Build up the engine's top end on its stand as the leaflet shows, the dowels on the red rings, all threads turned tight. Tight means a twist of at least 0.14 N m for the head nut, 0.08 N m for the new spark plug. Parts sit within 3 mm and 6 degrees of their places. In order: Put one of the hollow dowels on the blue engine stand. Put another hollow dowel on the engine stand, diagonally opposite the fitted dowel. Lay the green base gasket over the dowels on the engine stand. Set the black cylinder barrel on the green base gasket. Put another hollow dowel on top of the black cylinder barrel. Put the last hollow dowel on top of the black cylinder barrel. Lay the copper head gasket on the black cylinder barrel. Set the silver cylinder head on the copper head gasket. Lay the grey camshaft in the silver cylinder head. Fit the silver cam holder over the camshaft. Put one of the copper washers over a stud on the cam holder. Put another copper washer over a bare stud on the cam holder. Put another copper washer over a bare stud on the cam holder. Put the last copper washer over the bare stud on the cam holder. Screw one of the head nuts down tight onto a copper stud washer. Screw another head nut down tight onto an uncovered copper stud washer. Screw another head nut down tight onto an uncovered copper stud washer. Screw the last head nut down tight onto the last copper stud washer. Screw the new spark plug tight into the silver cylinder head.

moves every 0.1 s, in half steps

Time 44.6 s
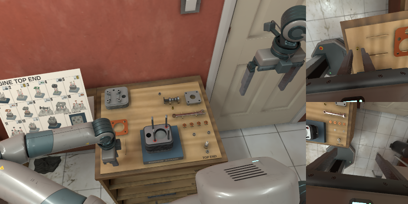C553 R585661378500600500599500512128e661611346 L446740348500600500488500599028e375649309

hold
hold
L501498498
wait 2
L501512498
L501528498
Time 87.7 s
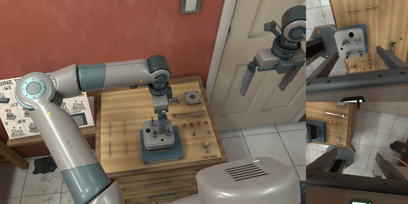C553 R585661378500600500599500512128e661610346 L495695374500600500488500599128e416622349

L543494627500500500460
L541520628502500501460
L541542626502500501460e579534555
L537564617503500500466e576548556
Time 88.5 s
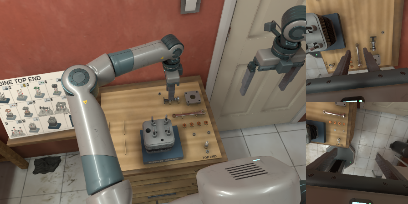C553 R585661379500600500599500512128e661610346 L508708412500600499488501599042e438634365

L524616583
L526616581
L526616581
L522608573
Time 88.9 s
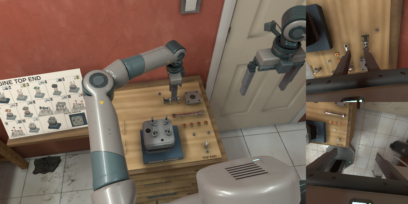C553 R585661379500600500599500512128e661610346 L512725425500600499488501599042e448646371

L518592562
L512566544
hold
L502518510
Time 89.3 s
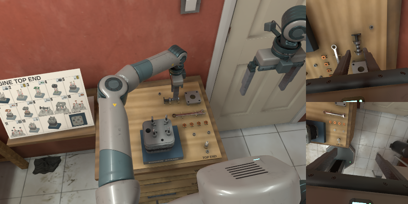C553 R585662379500600500599500512128e661610346 L515737434500600499488501599042e456655374

hold
hold
hold
hold
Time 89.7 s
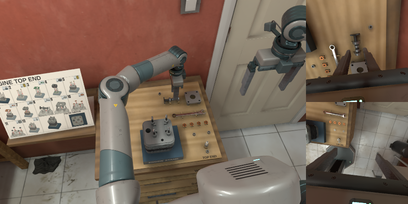C553 R585661378500600500599500512128e661610346 L515738434500600500488500599042e456656374

L497508497490500499500
L496520499483500499500
L497540497480500499500
L497556497
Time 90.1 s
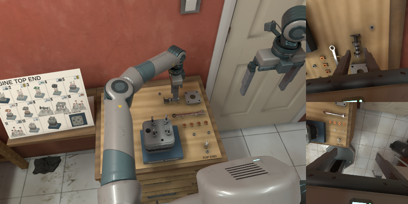C553 R585661379500600500599500512128e661610346 L514742435501600492488508599042e460659374

L497552497
L498542496
L497522497
L498512496
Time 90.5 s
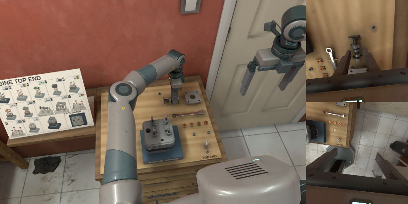C553 R585661378500600500599500512128e661610346 L514748434501600490488510599042e462664375

hold
L500500497500500500467
hold
hold
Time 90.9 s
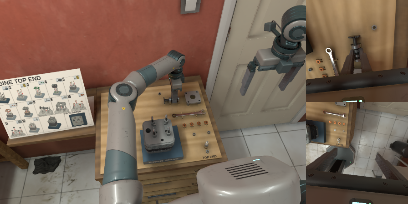C553 R585661378500600500599500512128e661610346 L514749434501599490488510599017e463665375

hold
L497494497
L497476495
L495450488
L489418467
L482396443503500500500
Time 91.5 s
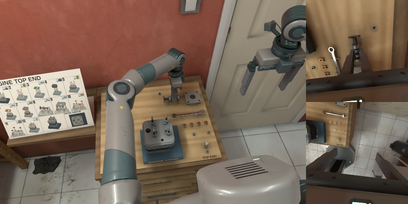C553 R585662379500600500599500512128e661610346 L514744433500600490488510599017e460661374

L478382424e416414479
L472378414503500500500e417408475
L471376410503500500500
L472376409
